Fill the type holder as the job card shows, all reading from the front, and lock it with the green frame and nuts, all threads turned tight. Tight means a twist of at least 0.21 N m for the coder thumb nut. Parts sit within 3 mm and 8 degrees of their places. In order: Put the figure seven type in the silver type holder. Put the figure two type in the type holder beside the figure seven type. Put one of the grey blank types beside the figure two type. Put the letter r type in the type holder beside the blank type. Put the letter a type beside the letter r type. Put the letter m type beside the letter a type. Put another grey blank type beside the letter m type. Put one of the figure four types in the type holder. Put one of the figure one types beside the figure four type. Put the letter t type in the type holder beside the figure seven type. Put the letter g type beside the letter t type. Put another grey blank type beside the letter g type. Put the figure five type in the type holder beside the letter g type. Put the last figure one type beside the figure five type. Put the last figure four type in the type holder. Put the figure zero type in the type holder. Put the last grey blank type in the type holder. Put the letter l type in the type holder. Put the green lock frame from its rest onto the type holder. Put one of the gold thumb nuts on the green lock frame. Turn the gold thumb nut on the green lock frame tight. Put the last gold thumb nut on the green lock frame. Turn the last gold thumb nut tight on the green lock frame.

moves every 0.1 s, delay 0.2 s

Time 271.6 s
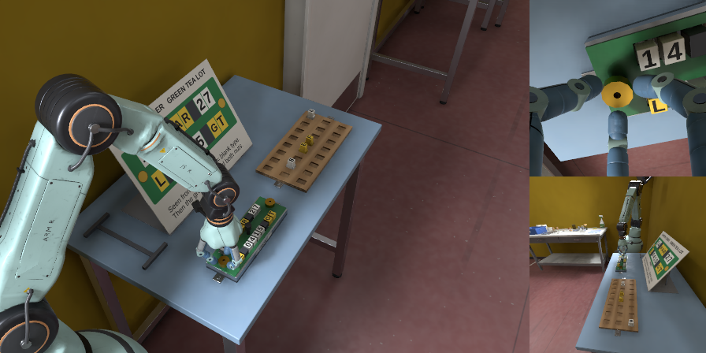C545 R472749428499600500595501532031t500477646i520512647m480512647e427619399

R500500500501445500500
R500500500501445500500
R500500500500445500500
R500500500500445500500
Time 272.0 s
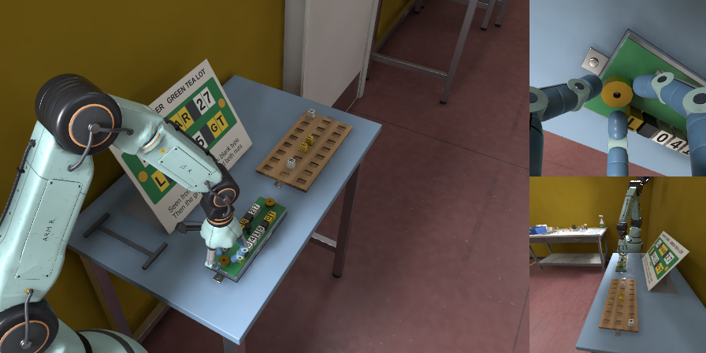C545 R472749428499600501539500592031t500477646i520512647m480512647e427619399

R500500500500446500500
R500500500500446500500
R500500500500445500500
R500501500501446500500
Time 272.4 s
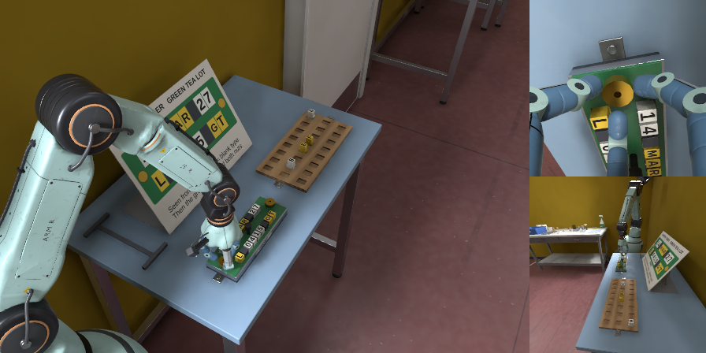C545 R472749428499600500457499590031t500477646i520512647m480512647e427619399

R500502500501446500500
R500503500500445500500
R500503500500445500500
R500503500501449500500
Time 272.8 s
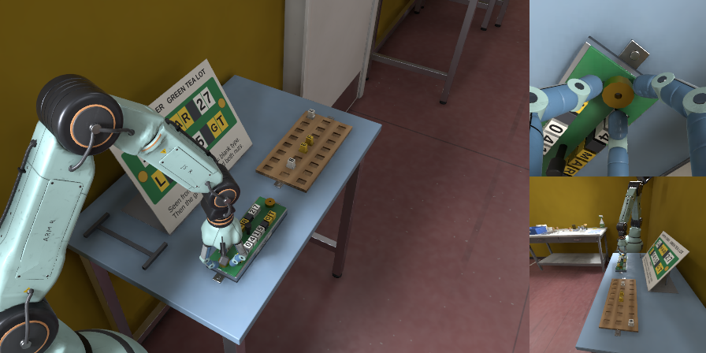C545 R472750428499600500404499530031t500477646i520512647m480512647e428619399

R500501500501469500500
hold
R500500500
R500501500500500500500
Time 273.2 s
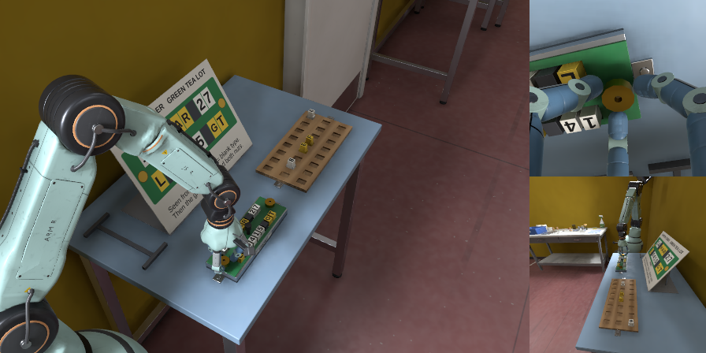C545 R472751428499600500404499471030t500477646i520512647m480512647e428620400

hold
R500500500t500504501i495497500m504497500
R500500500500502500500
R500500500500505500500t500505500m504497500
R500500500500508500500t500501499i500500499m505498500
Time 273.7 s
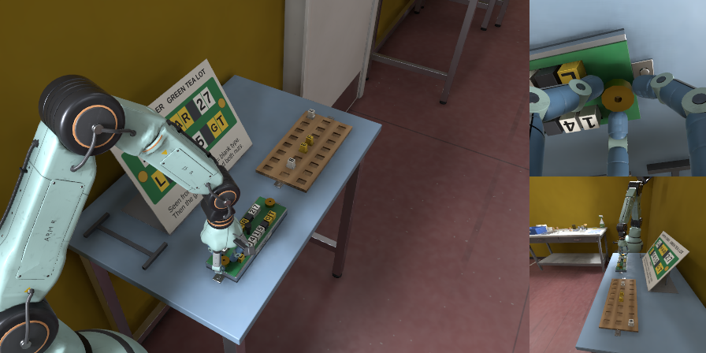C545 R472751428499600500404499471027t500479647i518511647m481511647e428620400

R500500501500515500500t500506497i492496496m506497497
R500500501499532500500t500510496i486493493m511493494
R500500500499549500500t500510496
R500500500500556500500t500510496i486492493m510491494
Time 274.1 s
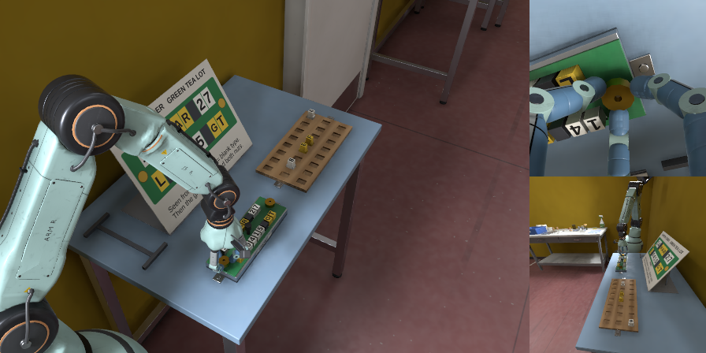C545 R472751428499600500400499492023t500481647i518510647m484511647e428620400

R500500500500558500500t500512495i485492492m512490493
R500500500499558500500t500513494i484491491m513489492
R500500500499558500500i483490491m514489491
R500500500500558500500
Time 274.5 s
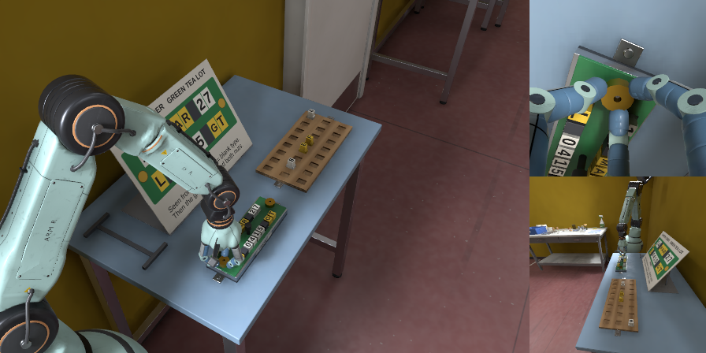C545 R472751428499600501428499569021t500481647i516510646m485510646e428620400

R500499500500559500500
R500499500499558500500
R500500500499557500500
R500500500500558500500
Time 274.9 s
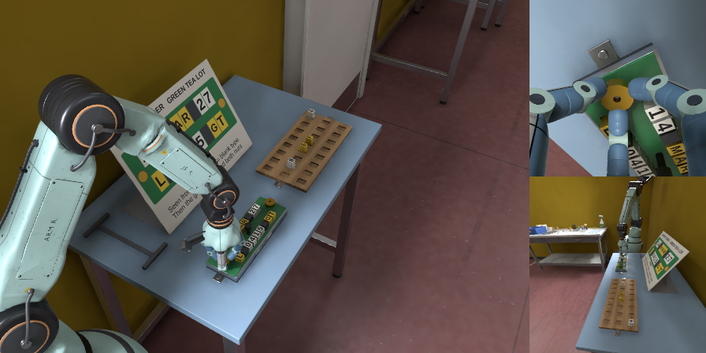C545 R472751428499600500508500600021t500481647i516509646m485510646e428620400

R500499500500559500500
R500499500500558500500
R500500500500557500500
R500499500500558500500
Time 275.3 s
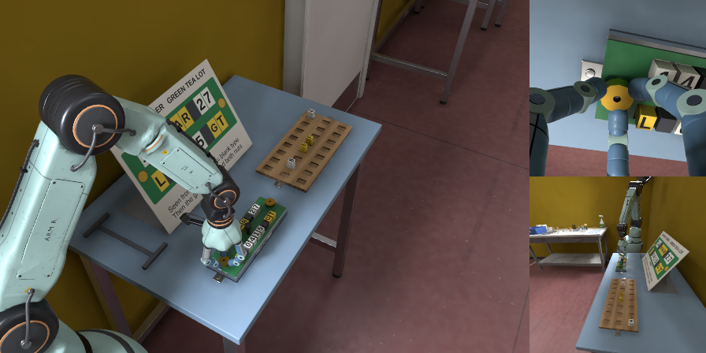C545 R473751428499600500583501556021t500481647i515509646m484509646e428620400

R499499500500558500500
R499500500500558500500
R500500500499559500500t500514494i485490492m514488491
R500499500499558500500
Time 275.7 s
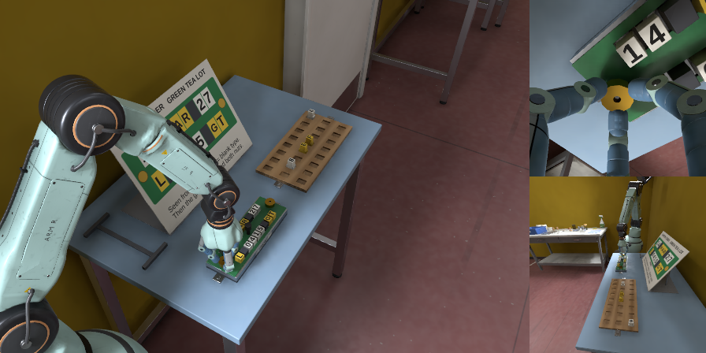C545 R472751428499600501596501471021t500481646i515510646m484510646e428620400

R499499501500559500500
R500500501500558500500
R500500501499559500500
R500499501499559500500
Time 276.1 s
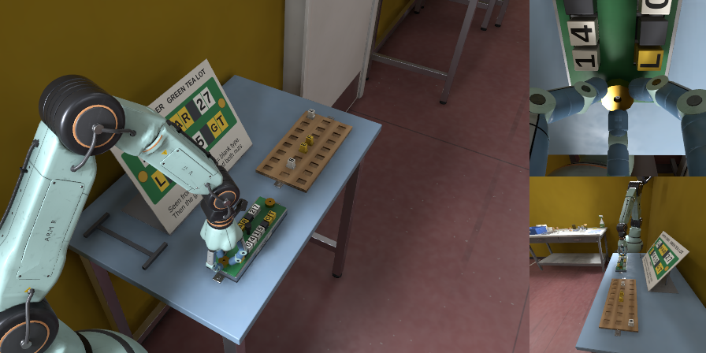C545 R472751428499600501538501408021t500482647i516510647m484510646e428620400

R500499501500559500500
R500500500500557500500
R500499501499555500500
R500499501499534500500
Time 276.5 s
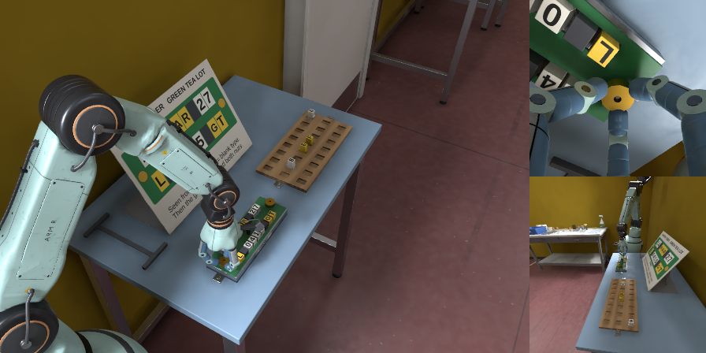C545 R472751428499600500463500407021t500482647i516510647m484510646e428620400

R500500500500511500500
Ri485489491m513487491
Rt500511495i488490493m511489493
Rt500507497i492494496m507493496
